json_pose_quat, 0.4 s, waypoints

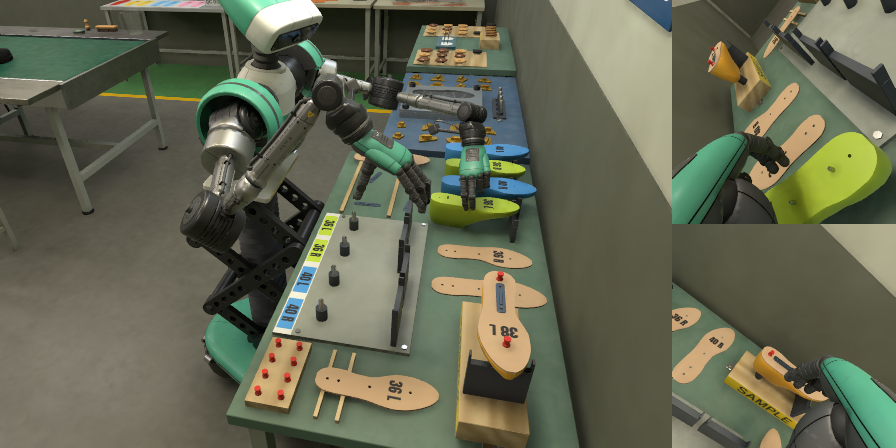R 429 -429 332, 0 0 -100, 100 0 0, 96, tips 15 -12 123, 21 106 124, 4 106 125, -13 107 122, -28 104 102. L 592 -3 96, 17 0 -99, 1 100 0, 70, tips 15 -4 124, 24 -89 126, 6 -90 125, -10 -40 66, -22 -39 60. Base. Camera 522 -1203 802, -20 80 -56, 97 23 -3
{"right": {"position": [0.429, -0.429, 0.332], "rotation": [0.000, -0.707, -0.707, 0.000], "gripper": 0.096, "thumb": [0.015, -0.012, 0.123], "index": [0.021, 0.106, 0.124], "middle": [0.004, 0.106, 0.125], "ring": [-0.013, 0.107, 0.122], "little": [-0.028, 0.104, 0.102]}, "left": {"position": [0.592, -0.003, 0.096], "rotation": [0.086, 0.004, 0.996, 0.001], "gripper": 0.070, "thumb": [0.015, -0.004, 0.124], "index": [0.024, -0.089, 0.126], "middle": [0.006, -0.090, 0.125], "ring": [-0.010, -0.040, 0.066], "little": [-0.022, -0.039, 0.060]}, "base": [0.000, 0.000, 0.000]}

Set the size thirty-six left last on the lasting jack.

{"right": {"position": [0.429, -0.430, 0.332]}, "left": {"position": [0.591, -0.003, 0.071], "rotation": [0.085, 0.003, 0.996, 0.001], "gripper": 0.071, "index": [0.024, -0.090, 0.126], "little": [-0.021, -0.039, 0.060]}, "base": [0.000, 0.000, 0.001]}
